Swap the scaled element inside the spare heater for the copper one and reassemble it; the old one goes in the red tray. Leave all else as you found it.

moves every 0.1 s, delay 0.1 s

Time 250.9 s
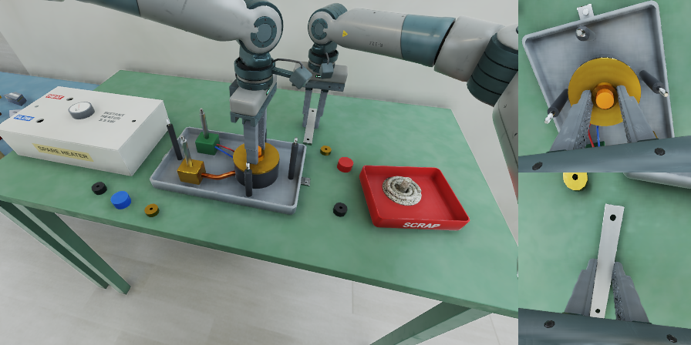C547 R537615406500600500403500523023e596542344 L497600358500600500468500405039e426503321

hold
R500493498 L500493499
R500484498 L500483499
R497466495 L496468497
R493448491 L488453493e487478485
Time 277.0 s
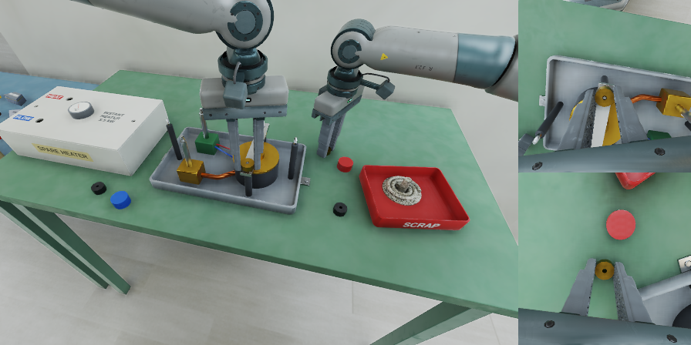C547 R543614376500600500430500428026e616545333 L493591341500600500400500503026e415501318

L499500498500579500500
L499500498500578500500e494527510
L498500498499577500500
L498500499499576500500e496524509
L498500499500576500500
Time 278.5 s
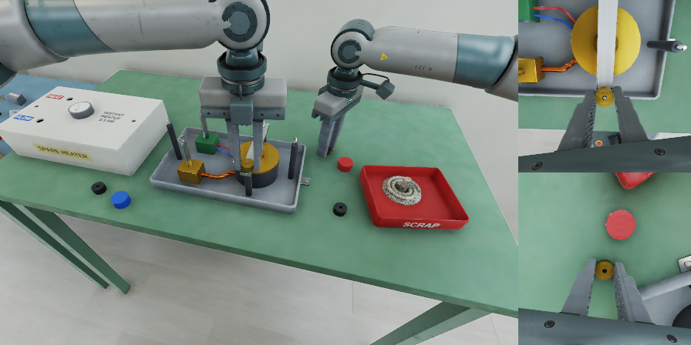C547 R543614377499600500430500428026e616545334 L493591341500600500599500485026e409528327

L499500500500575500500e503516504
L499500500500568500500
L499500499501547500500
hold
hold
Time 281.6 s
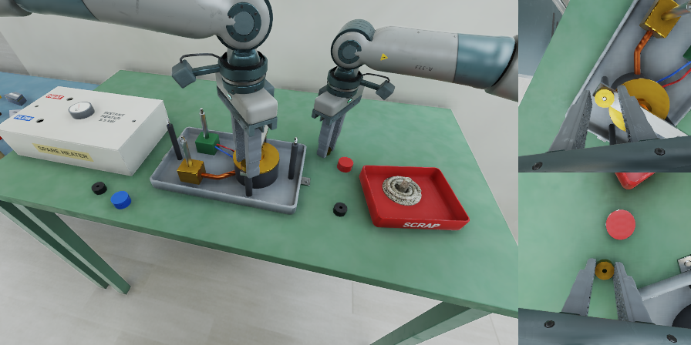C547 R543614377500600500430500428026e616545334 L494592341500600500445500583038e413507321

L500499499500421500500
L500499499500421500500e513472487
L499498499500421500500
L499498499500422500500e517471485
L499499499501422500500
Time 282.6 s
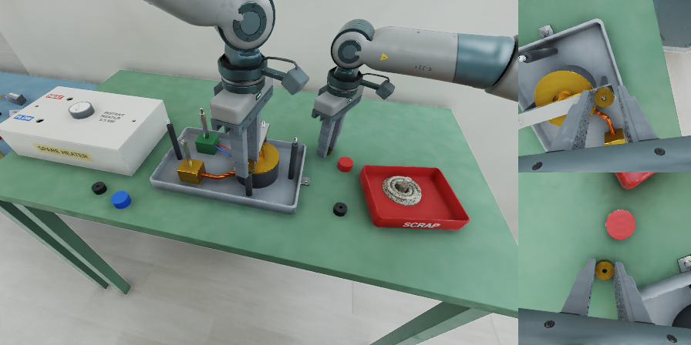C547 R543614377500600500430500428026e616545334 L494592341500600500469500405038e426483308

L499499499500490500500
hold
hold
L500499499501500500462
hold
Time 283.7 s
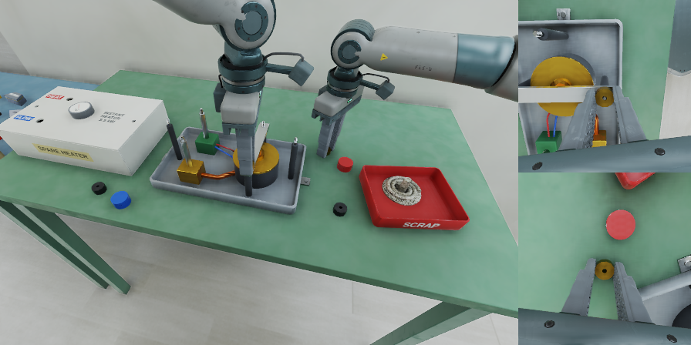C547 R543614377499600500430500428026e616545334 L493592341500600500485500401025e428481306

L499499499500569499500
L499499498500573499500e477532520
L499499498500574499500
L499499498500574500500
L499499498500574500500e484532517
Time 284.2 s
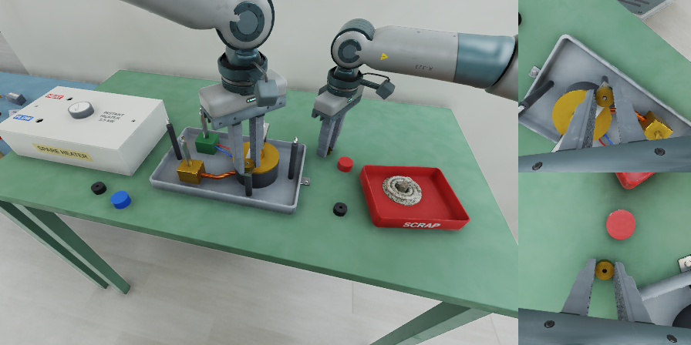C547 R543614376499600500430500428026e616545333 L493591341500600500409500458025e420491313

L499499498500574500500
L499499498499574500500e489529514
L499499498499574500500
L499500498499575500500e492527512
L499500498499575500500
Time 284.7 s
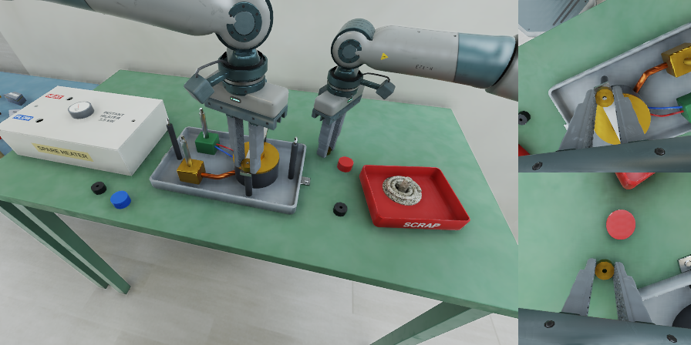C547 R543614376500600500430500428026e616545333 L494591341500600500419500559025e414503319

L499500498499575500500
L499500498499574500500e495526510
L499500498500574500500
L499500499500575500500
L499500499500576500500e497523508
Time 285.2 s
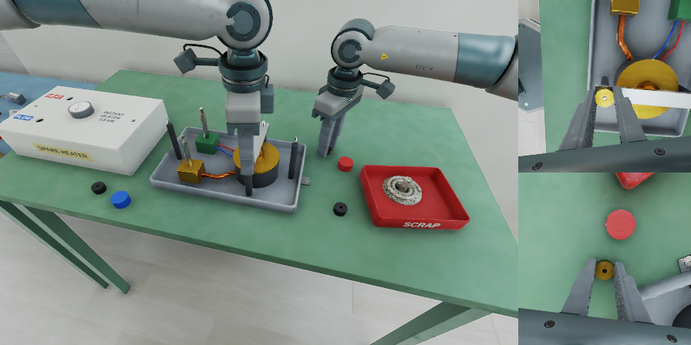C547 R543614376499600500430500428026e616545333 L494591341500600500510500600025e411513323

L499500499500577500500
L499500498500577500500
L500500498500577500500e500522507
L499500498500576500500
L499500498500576500500e500517505
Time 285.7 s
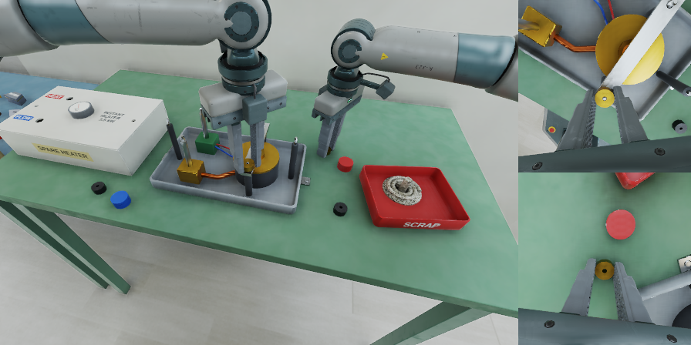C547 R543614376499600500430500428026e616545333 L494591341500600500592500539027e410522326

L499500498500576500500
L499500499500576500500
L499500499500575500500e500517504
L499500499500561500500
L499500499500538500500
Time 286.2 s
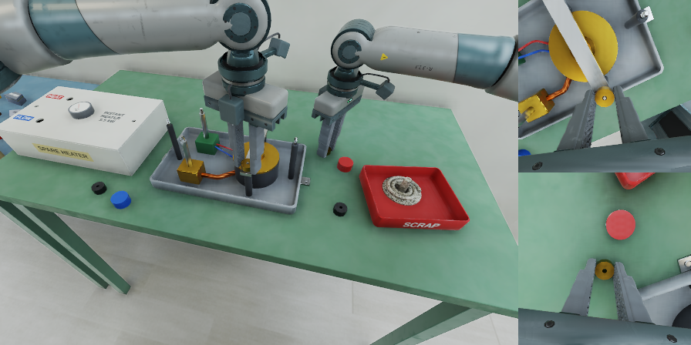C547 R543614377500600500430500428026e616545334 L494592341500600500579500439027e410529328

hold
hold
hold
hold
L499500499500515500500
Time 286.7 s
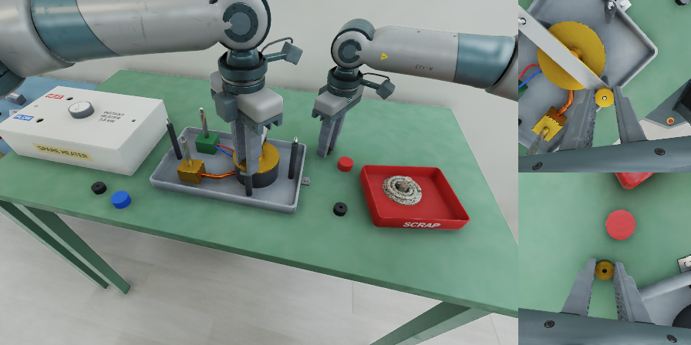C547 R543614377500600500430500428026e616545334 L493592341500600500563500422025e410530328

L499500499500527500500
L499500499500527500500
hold
hold
hold
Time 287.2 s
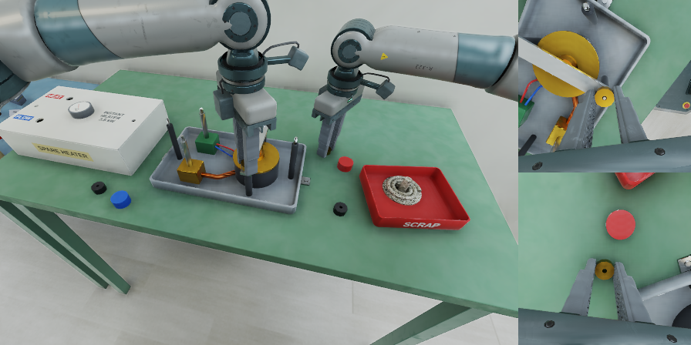C547 R543614377500600500430500428026e616545334 L493592341500600500543500410026e410532328

hold
L500499499501502500520
hold
hold
L499499499
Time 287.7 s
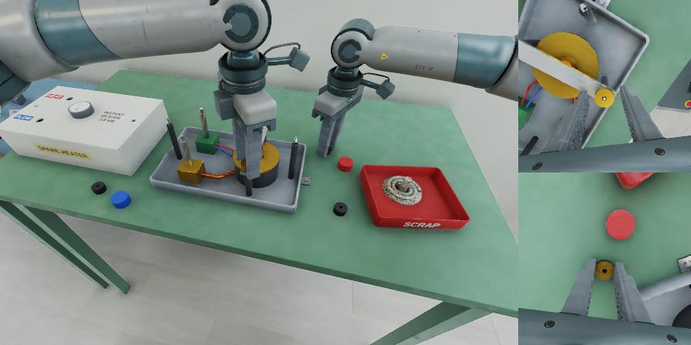C547 R543614377500600500430500428026e616545333 L494592341500600500541500409046e410532328

R499497499 L499497499
R499490499 L499489499500499500500
R498480499 L497479500500494500500
R494464499500499500500 L486471505500477500500e489479492
R488450498500497499500 L471469511500458499500e477476487
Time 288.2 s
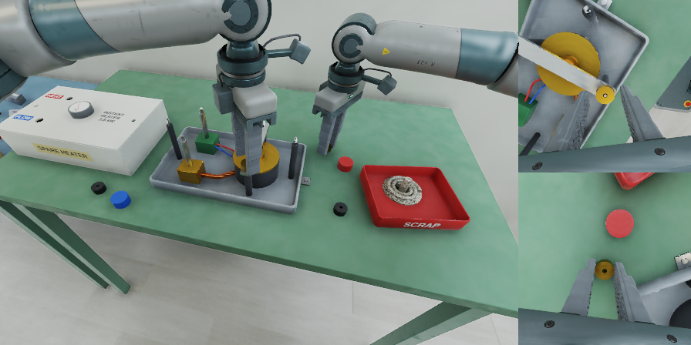C547 R543610376499600500430500428026e616544333 L493588341500600501544501410046e410531328

R475442498500496499500 L452473521500442500500e462478481
R461441498500494499500 L437480527500434500500e454485478
R447450498500493500500 L428487532500431500500e451489475
R438459497500492500500 L424491533500430500529e451493474
R432469496500492500500 L424494534500429500500e455495474
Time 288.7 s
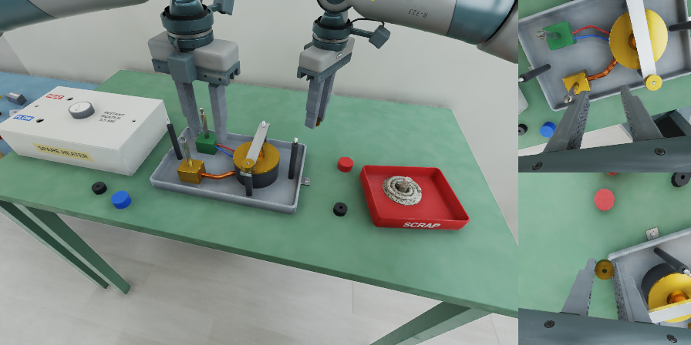C547 R529589376500600500436500423026e607533337 L472579351500600500596500473046e396523320

R431477496500492500500 L424495534500428500500e460497475
R438486497500492500500 L424495534501427501500e466497477
R450495498501493500500 L424496533501426501500e471498479
R468505498501495501500 L425495533500426501500e477497482
R484513498501496501500 L425496533500426501500
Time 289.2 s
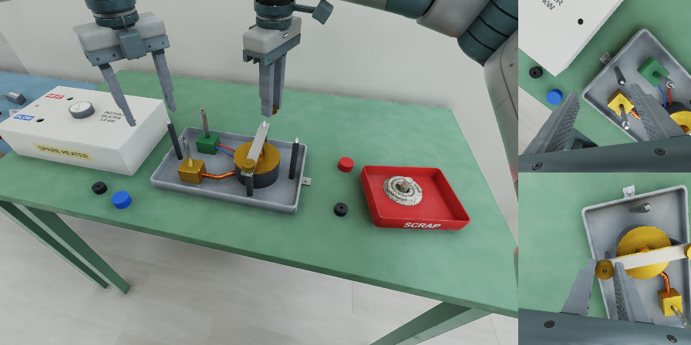C547 R505582375501600500445500417026e584526345 L441577365500600500572500569075e379521310

R495513499 L425496534500426501500
L425498534500426501500e490501492
L425499534500427501500e495501496
L425502534501428502500e500502501
L429506532501430502500e504506506
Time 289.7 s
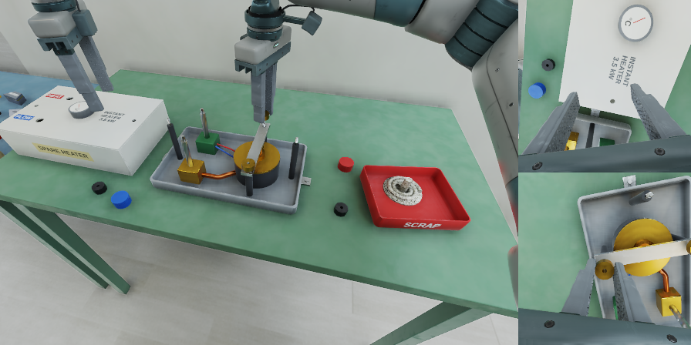C547 R502586375500600500447500415026e581528346 L409577380501600499475502597075e372520304

L437511529500431502500e508509510
L454516521500433501500e507510509
L472519513500437501500e505510507
L488515506501456501500
L497508502501476501500
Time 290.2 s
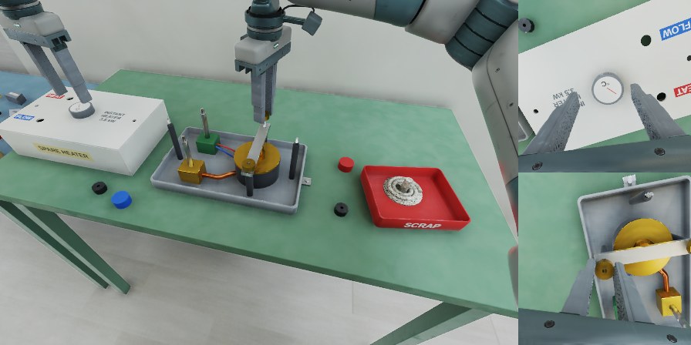C547 R502586375500600500447500415026e581528346 L388583389501600499406501535075e373523306

L500501500
hold
hold
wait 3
R502500499 L503498499
R503500499 L504498499
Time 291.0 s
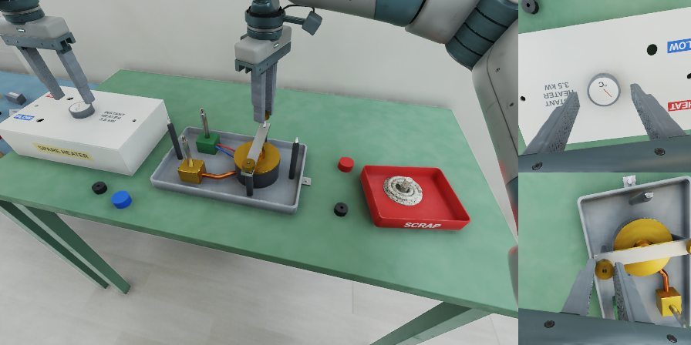C547 R502586375500600500447500415026e581528346 L387584390501600500403501522075e373524306

hold
hold
hold
hold
R500500499 L500505498
R500502499 L500511498
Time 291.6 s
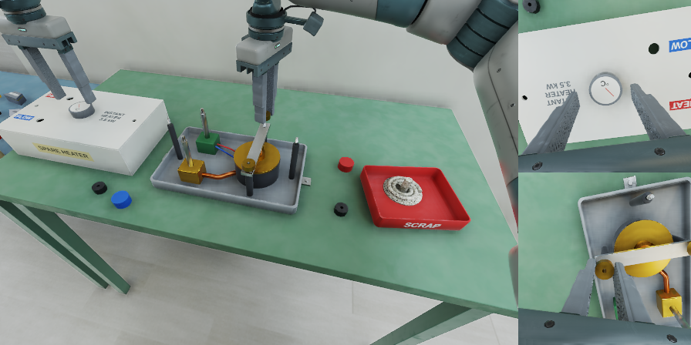C547 R503586375500600500447500415026e582528346 L388584390501600500403501522075e373524306

R500506499 L499517499
R501509499 L499518499
R501511499 L500516499
R501511499 L501512499
R501508499 L501507499
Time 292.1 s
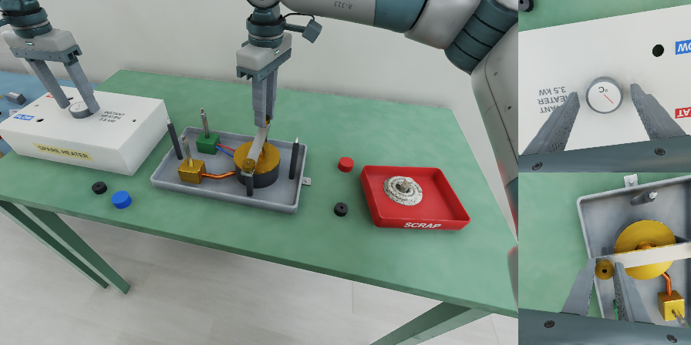C547 R502589375500600500447500415026e582530346 L388591390501600500403501522075e372527306

L501503499
hold
hold
hold
L501499499500500500460
L501499499500500500460
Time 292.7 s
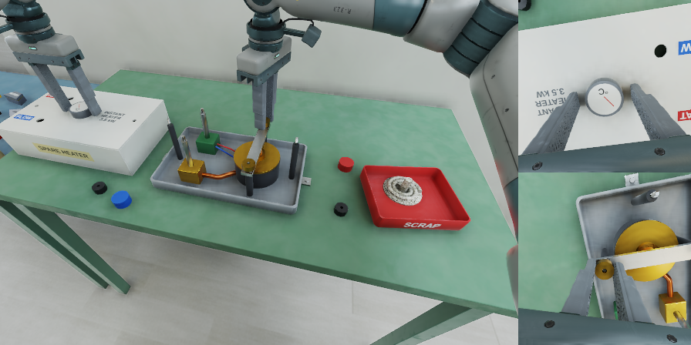C547 R502591375500600500447500415026e582531346 L388592390501600500403501522075e371528306

L501499499500500500460
L501499499500500501490
L501499499500500501490
L501499499500500501490
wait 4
R501501499500524500500e497496500
R501501499500547500500
R501501499500566500500
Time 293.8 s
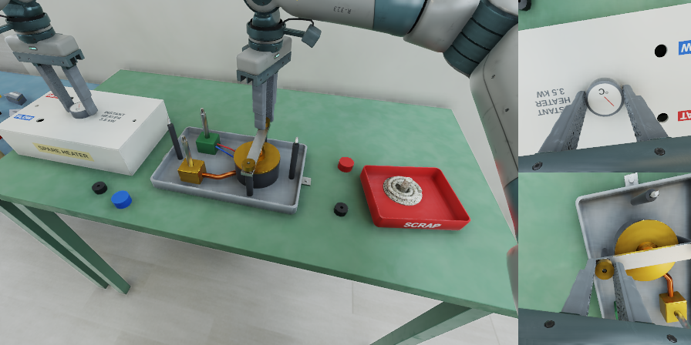C547 R502591375500600500443500418026e582531346 L388592390501600500403501522052e372528306

R501501499500573500500e498490498
R501501499500575500500
R501501499500576500500
R501501499500576500500
R501501499500576500500
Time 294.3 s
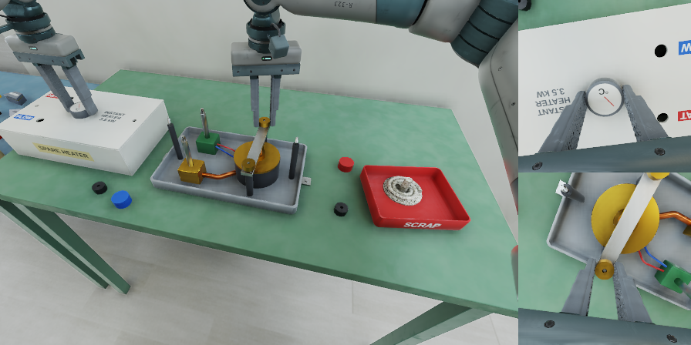C547 R502591376500600500400500503026e582526345 L388592390501600500403501522052e372528306

R501501499500576500500e496489498
R501501499500575500500
R501501499500575500500
R501501499500576500500
R501501498500576500500e496487497
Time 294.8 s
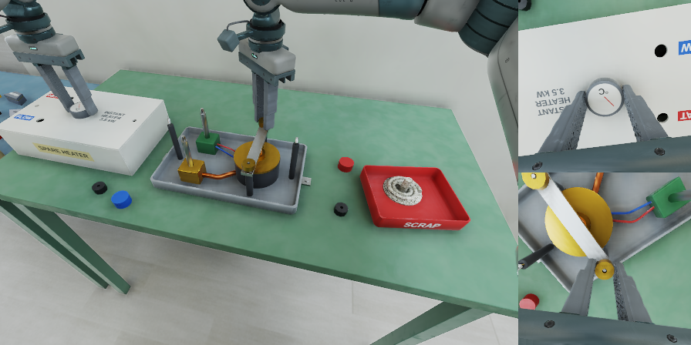C547 R502591376500600500454500589026e582522344 L388592390501600500403501522052e372528306

R501501498500576500500
R501501498500575500500
R501501498500576500500e494485496
R501501498500576500500
R501501498500576499500
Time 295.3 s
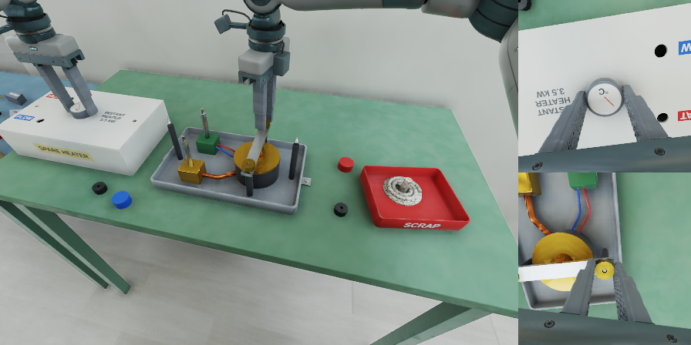C547 R502591376500600500556500583026e581516342 L388592390501600500403501522052e372528306

R501501498500576499500
R501501498500577500500e491483494
R501501498500578500500
R501501498500579500500
R501501498500579500500
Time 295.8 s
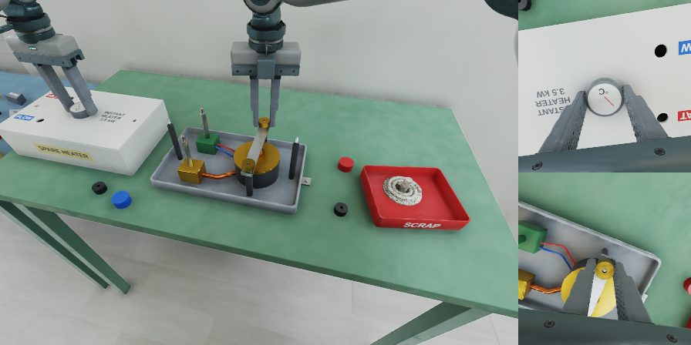C547 R502591376500600500599500489026e579508339 L388592390501600500403501522052e372528306

R501501498500579500500e486480493
R501501498500579500500
R501501498500580500500
R501501498500574500500
R501501498500552500500
